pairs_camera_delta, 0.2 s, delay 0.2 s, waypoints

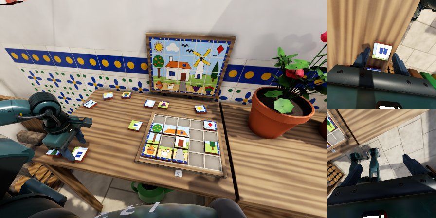R 367 120 190, 0 75 66, 93 25 -28, 110. L -321 146 517, 0 74 67, -11 66 -74, 61. Base. Head 22 41. Camera 1297, 0 -75 -66

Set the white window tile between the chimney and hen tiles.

R: position x=+0 y=+0 z=+0 | L: position x=-8 y=+2 z=+1 rotation rx=+0.0 ry=-0.1 rz=+0.2 | base forward=+0 left=+0 turn_left=+0.0 | head pan=-0.5 tilt=-0.3
